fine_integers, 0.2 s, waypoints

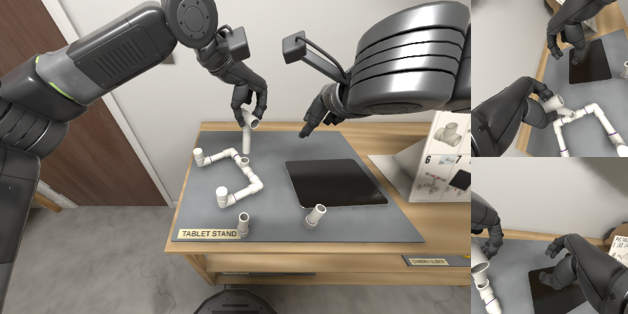R 480 -168 202, 30 12 -95, 83 -53 19, 39, tips 15 20 124, 23 74 125, 7 74 125, -10 40 66, -21 39 60. L 508 -31 200, -3 0 -100, -54 84 1, 17, tips 15 -30 124, 24 -61 125, 6 -63 126, -10 -43 56, -22 -42 51. Base. Head 0 35. Camera 169 -1 409, 71 0 -71, 0 -100 0
47951,-16849,20199,26643,15109,5009,3922,1505,1972,12398,2348,7396,12528,658,7392,12488,-979,4005,6620,-2101,3919,5980,50774,-3134,19973,8704,-29932,-87,1741,1489,-2968,12387,2403,-6143,12487,633,-6275,12562,-995,-4319,5568,-2184,-4163,5064,0,0,0,5,6095

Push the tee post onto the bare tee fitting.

47959,-16864,20186,26640,15105,5000,3917,1516,1984,12396,2345,7402,12526,657,7411,12484,-989,4063,6569,-2074,3923,5992,50748,-3104,18464,8155,-30513,81,211,1639,-5007,11686,2237,-5190,12141,575,-5007,11999,-1035,-4278,5569,-2139,-4141,5095,0,2,3,-23,6113
